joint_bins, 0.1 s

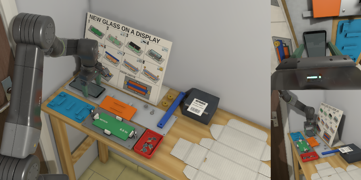R joints 13 48 76 0 55 -71, 588 -188 18, 0 0 -100, -85 53 0, 86. Torso joints 441. Camera -493 -339 1051, 72 -3 -69, -2 -100 2

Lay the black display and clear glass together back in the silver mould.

128 128 128 128 128 128 162 128
